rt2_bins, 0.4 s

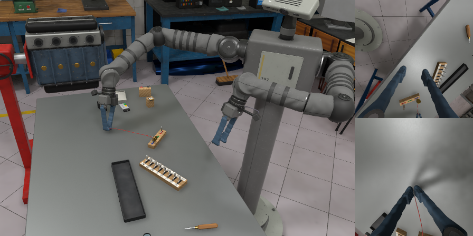R 429 -713 21, 35 7 -93, -94 7 -34, 2. L 451 -170 123, 25 -22 -94, 89 -33 32, 46. Camera 1464 -39 878, -80 -25 -55, -33 94 4

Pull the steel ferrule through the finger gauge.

0 127 122 127 128 128 128 255 128 128 128 128 128 128 161
